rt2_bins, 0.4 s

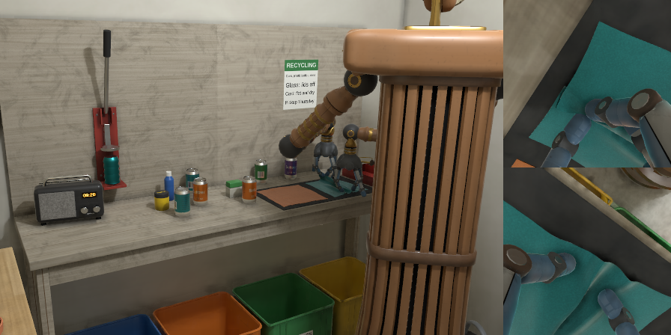R 501 250 18, 1 0 -100, -51 86 -1, 42, tips 0 -30 179, 140 0 163, 0 31 178, -146 0 157. L 641 369 42, 0 0 -100, 52 -86 0, 0, tips 0 11 174, 116 0 177, 0 -8 172, -116 0 176. Base. Camera -1853 336 739, 95 16 -26, 17 -99 1

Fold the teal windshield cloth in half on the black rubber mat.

0 128 129 127 128 128 128 227 128 137 128 128 128 128 128 119 128 128 128 128 128 128 128 128 128 128 255 128 128 128 128 128 128 128 128 128 128 128 128 128 128 128
